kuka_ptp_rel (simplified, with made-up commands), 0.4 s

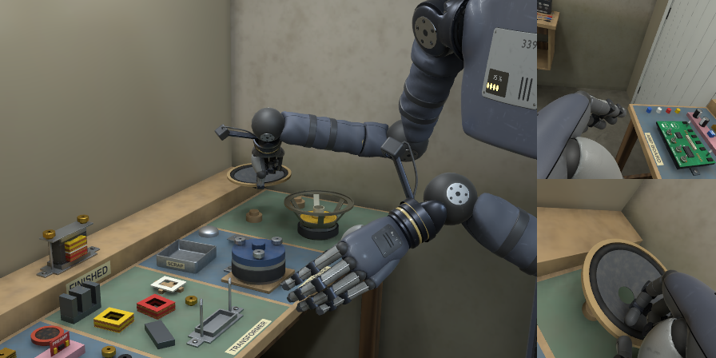R joints -16 30 32 101 -9 -101 87, 250 -639 118, -4 -10 -99, -45 -89 10, 5, tips 17 32 107, 18 60 108, 7 44 63, -10 42 56, -22 41 51. L joints 6 16 -33 121 -17 -62 97, 529 58 242, 53 -60 -60, -78 -62 -7, 96, tips 15 12 123, 21 -106 124, 4 -106 125, -13 -107 122, -28 -104 102. Torso joints 835. Camera 1009 851 678, -44 -84 -31, -89 46 1

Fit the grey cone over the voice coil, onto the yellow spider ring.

R: PTP_REL {A1 -7.77, A2 -5.98, A3 1.17, A4 12.86, A5 -0.56, A6 -3.68, A7 2.28}
R: GRIP(0.0)
L: PTP_REL {A1 0.07, A2 -0.08, A3 -0.04, A4 -0.15, A5 -0.03, A6 0.02, A7 0.00}
